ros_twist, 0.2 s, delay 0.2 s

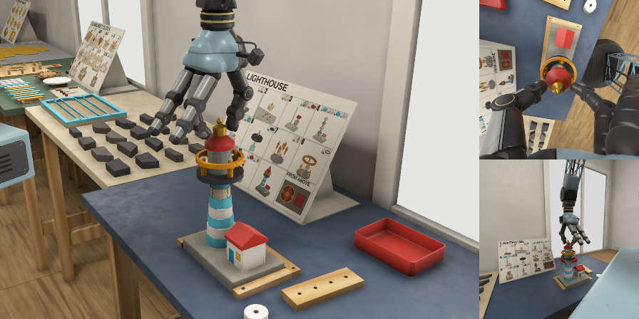R 464 -275 277, 0 0 -100, -98 19 0, 42, tips 0 -34 176, 30 123 159, 0 31 178, -30 123 159. Camera -281 -840 576, 76 53 -37, 57 -82 0

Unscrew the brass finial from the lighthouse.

twist: {linear: {x: 0.000, y: 0.000, z: 0.000}, angular: {x: 0.00, y: 0.00, z: 0.00}}
gripper: {position: 0.033}
thumb: {thumb_x: 0.000, thumb_y: 0.009, thumb_z: 0.000}
index: {index_x: 0.000, index_y: 0.000, index_z: 0.000}
middle: {middle_x: 0.000, middle_y: -0.013, middle_z: 0.000}
ring: {ring_x: 0.000, ring_y: 0.000, ring_z: 0.000}
